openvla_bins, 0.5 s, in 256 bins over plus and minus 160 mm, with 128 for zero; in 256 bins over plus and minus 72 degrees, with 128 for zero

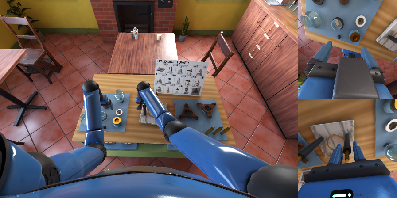R -31 57 928, 0 54 84, -99 -11 7, 35. L -294 63 843, 0 54 84, 99 -10 6, 94. Base. Head 3 57. Camera 963, 0 -54 -84

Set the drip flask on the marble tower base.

135 91 77 128 129 130 95 128 128 128 128 128 128 255 128 128 128 128 128
